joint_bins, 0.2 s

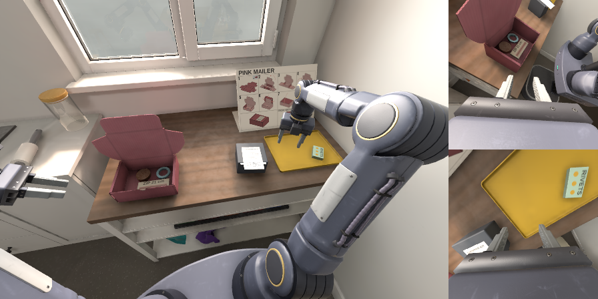R joints 16 16 -7 85 -17 71 20, 438 -430 869, 1 0 -100, -62 -79 -1, 66. L joints 5 27 -41 75 37 104 -113, 435 346 919, 0 -74 -67, -94 -23 25, 42. Torso joints 343. Base. Head -18 47. Camera 48 -24 1356, 65 -21 -73, -31 -95 0

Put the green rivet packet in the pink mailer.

147 137 122 113 136 128 103 154 128 128 128 128 128 128 128 98 128 128 128 128 128 128
